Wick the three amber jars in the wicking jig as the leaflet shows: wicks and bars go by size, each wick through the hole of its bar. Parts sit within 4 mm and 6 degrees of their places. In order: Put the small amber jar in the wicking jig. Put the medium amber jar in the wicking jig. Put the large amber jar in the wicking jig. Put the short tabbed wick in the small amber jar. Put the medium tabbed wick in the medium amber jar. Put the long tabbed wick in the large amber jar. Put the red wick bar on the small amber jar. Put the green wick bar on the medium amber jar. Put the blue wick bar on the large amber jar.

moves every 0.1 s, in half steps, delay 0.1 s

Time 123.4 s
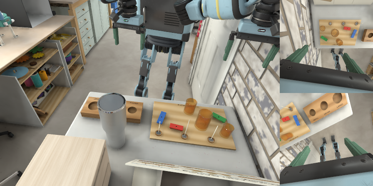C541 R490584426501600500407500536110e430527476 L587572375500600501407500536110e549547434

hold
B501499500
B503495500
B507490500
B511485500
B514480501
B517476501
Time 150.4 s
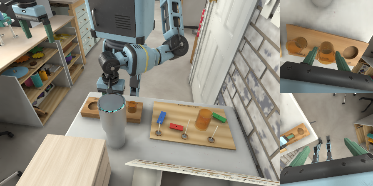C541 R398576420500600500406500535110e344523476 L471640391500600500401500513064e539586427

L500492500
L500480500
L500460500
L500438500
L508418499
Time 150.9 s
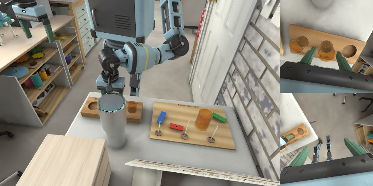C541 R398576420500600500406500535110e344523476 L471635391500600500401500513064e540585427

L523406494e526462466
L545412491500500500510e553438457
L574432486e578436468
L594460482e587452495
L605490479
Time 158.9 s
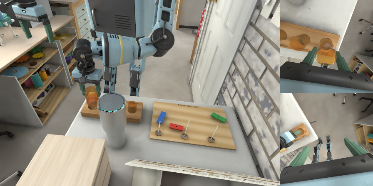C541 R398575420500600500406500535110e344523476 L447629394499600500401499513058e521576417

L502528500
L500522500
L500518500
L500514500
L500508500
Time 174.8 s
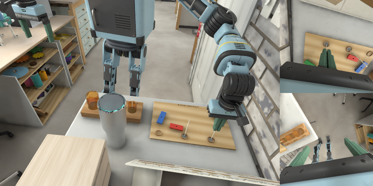C541 R398575420500600500406500535110e344523476 L576635353500600499401500513001e581558427

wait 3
L500488500
L500472500
L500448500
L498430502
L487412505e529456507
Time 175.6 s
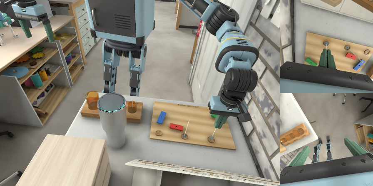C541 R398575420500600500406500535110e344523476 L576627353500600499401500513001e585553429

L471404509
L448412519
L425432528
L410460535
L400482536
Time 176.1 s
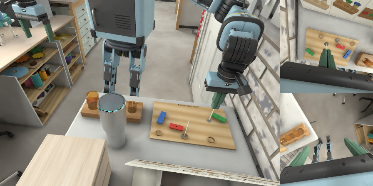C541 R398575421500600500406500535110e344523476 L565606357500600499401500513001e590545431

L394494537502500502500
L394500537
L396502537
L396502537
L396500537
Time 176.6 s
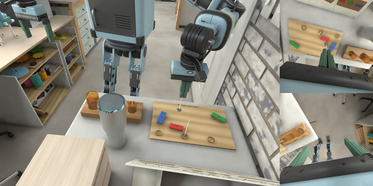C541 R398575420500600500406500535110e344523476 L538604367500600499401500513001e586550428

L394500537502500500500
L394502537e447528468
L396502537
L396500537
L396500537
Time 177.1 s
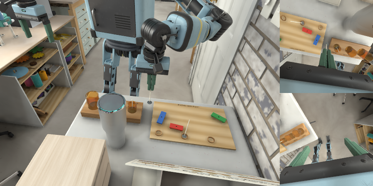C541 R398575420500600500406500535110e344523476 L506604378500600499401500513001e569560419

L396504537502500502500
L398506538
L400512536e421520482
L408520533e430504479
L433528523e451500485
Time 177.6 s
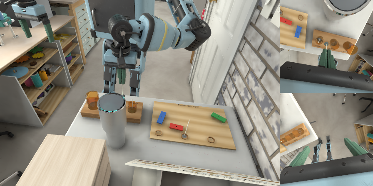C541 R398575420500600500406500535110e344523476 L478606388500600500401500513001e548566413

L460534514
L483522506
hold
hold
hold
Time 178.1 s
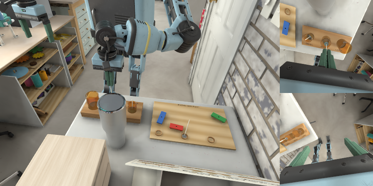C541 R398575420500600500406500535110e344523476 L471611391499600500401499513001e544567413

L502514502
L504532502
L504548502
L500554500
L498554500
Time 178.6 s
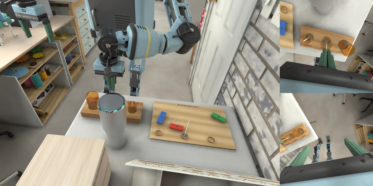C541 R398575420500600500406500535110e344523476 L471619391499600500401499513001e545569414

L500546500
L502536500
L500526500
L500514500
L500504500
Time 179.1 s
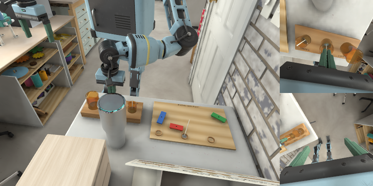C541 R398575420500600500406500535110e344523476 L471629391499600500401499513001e544573417

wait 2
L500502500
L500504498
L500506500
L500506500
L500504500
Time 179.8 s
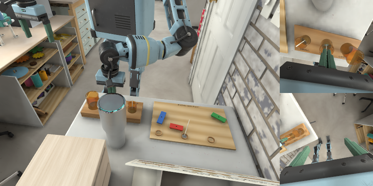C541 R398575420500600500406500535110e344523476 L471630391499600500401499513001e544574417

L500502500
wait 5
L500502500
hold
hold
L500502500500500498524
hold
L500502500500500500500
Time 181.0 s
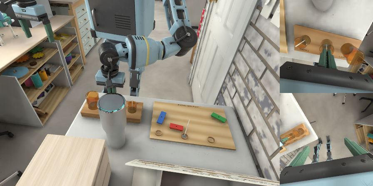C541 R398575420500600500406500535110e344523476 L471631391500600500401500513018e544574417

hold
hold
hold
L500492500
L500480500
L502462500
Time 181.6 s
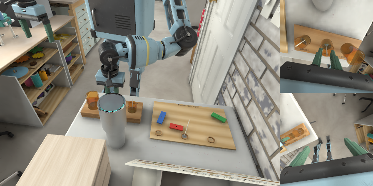C541 R398575420500600500406500535110e344523476 L471630391500600500401500513025e544574417

L504446498
L517432494
L534424485
L555434476e547460489
L576456468
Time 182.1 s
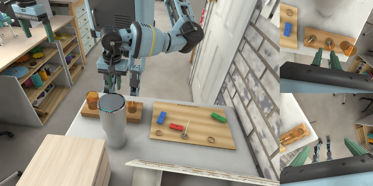C541 R398575421501600500406500535110e344523476 L478611388500600499401500513025e551566414

L588482463
L591502459
L591512459
L591516459
L593516459
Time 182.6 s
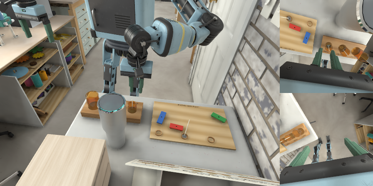C541 R398575420501600500406500535110e344523476 L500611378500600500401500513025e565561417

L593516459
L593516459498500500500
L593518459
L591516459
L591518459
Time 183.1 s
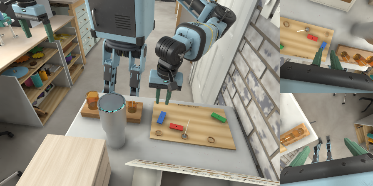C541 R398575421500600500406500535110e344523476 L526615367499600500401499513025e578556423

L589518459e519482508
L584522463
L570524469
L548528479
L528520487
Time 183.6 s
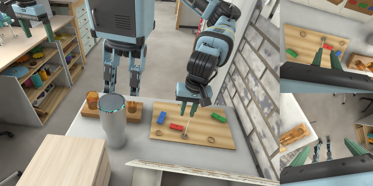C541 R398575420500600500406500535110e344523476 L547621358499600500401499513025e583553426

L511510495
hold
L500500500
hold
L500508500
L500522502
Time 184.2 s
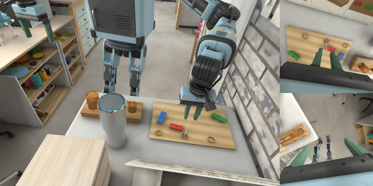C541 R398575420500600500406500535110e344523476 L549623357499600500401499513025e582553426

L500530502
L500530502
L500524500
L500518500
L498510500
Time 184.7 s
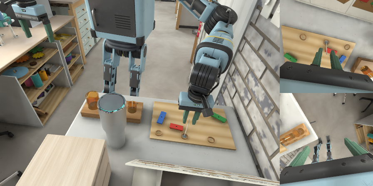C541 R398575420500600500406500535110e344523476 L549631357499600500401499513025e580556426

hold
hold
L502500500500500500475
hold
hold
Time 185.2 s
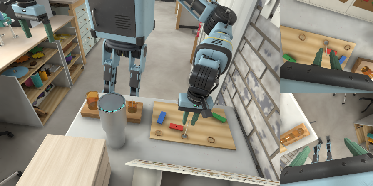C541 R398575420500600500406500535110e344523476 L549631357499600500401499513015e580557426

hold
hold
hold
L498488500
L498472500
L494448501
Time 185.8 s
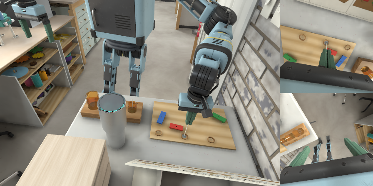C541 R398575420500600500406500535110e344523476 L549630357499600500401499513001e580556426

L485432505
L465422512
L441424522
L420438530
L406458534e480500482
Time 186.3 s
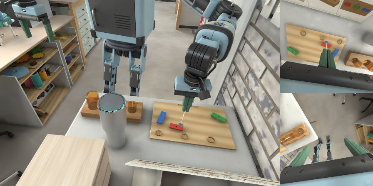C541 R398575420500600500406500535110e344523476 L542612360499600499401499513001e583551425

L398474538e468508477
L395484539e461518474
L395488539e453522473
L396490537
L396486537
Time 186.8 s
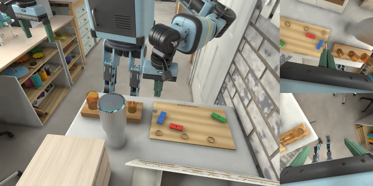C541 R398575421500600501406500535110e344523476 L515605370500600499401500513001e574554419

L395490539502500500500
L396488537
L396486537
L395486539
L395488539e420498474
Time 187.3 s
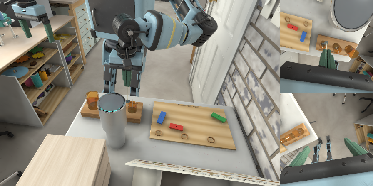C541 R398575420500600500406500535110e344523476 L486601380500600499401500513001e556560412

L396490537e419484471
L396490537e414490481
L398498538
L406506534
L433522525
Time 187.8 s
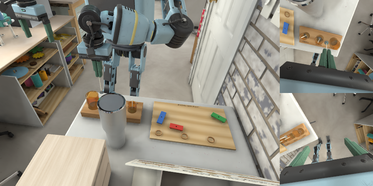C541 R398575420500600500406500535110e344523476 L458599390500600499401500513001e532559407

L460528516
L481522506
hold
L500500500
hold
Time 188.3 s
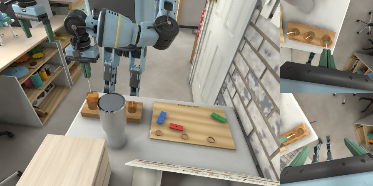C541 R398575420500600500406500535110e344523476 L447604394500600499401500513001e522562408

hold
hold
hold
L500500498
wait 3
L502516502
L502536502
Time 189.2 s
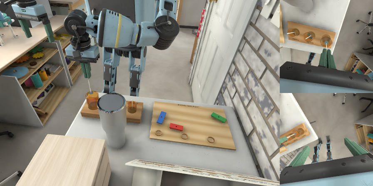C541 R398575420500600500406500535110e344523476 L447604394500600499401500513001e522562408

L502558502
L502568502
L500564500
L500556500
L500544500
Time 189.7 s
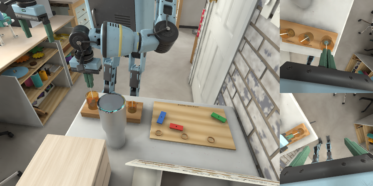C541 R398575420500600500406500535110e344523476 L448618394500600499401500513001e523568411

L500532500e500506502
L498516500
hold
hold
hold
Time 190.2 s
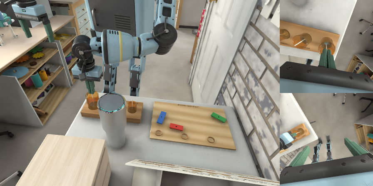C541 R398575420500600500406500535110e344523476 L448626394500600499401500513001e523570412

L500502500
L500504500
L500506500
L500506500
L500504500
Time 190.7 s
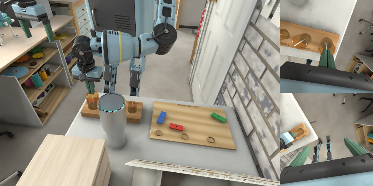C541 R398575420500600500406500535110e344523476 L448626394500600499401500513001e523570413

hold
hold
L500500500500500500524
hold
hold
hold
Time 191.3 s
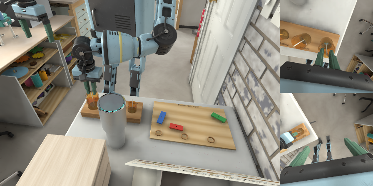C541 R398575420500600500406500535110e344523476 L448627394500600499401500513024e523570413

L500494500
L500480500
L502460500
L502440500
L517424496
